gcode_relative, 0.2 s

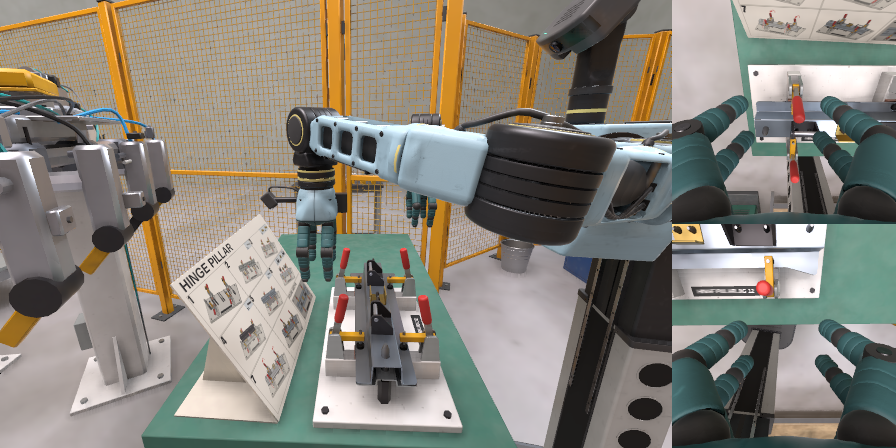R 349 -71 267, 1 1 -100, 18 -98 -1, 60, tips 18 -39 131, 19 38 131, -19 38 131, -19 -38 131. L 521 256 267, 0 0 -100, 18 -98 0, 62, tips 19 39 131, 19 -39 131, -19 -37 131, -19 37 131. Base. Camera 372 727 487, 23 -93 -29, -97 -24 -2

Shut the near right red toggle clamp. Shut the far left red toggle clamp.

T1 G91 G1 X0.1 Y-11.0 Z3.8 A0.0 B0.0 C0.0 S63.0
T1 M100 (middle) 0.0 -1.4 0.5
T1 M100 (ring) 0.0 1.2 0.2
T2 G91 G1 X-0.4 Y11.7 Z3.9 A0.0 B0.0 C0.0 S62.8
T2 M100 (thumb) 0.0 -1.2 0.1
T2 M100 (index) 0.0 0.9 0.6
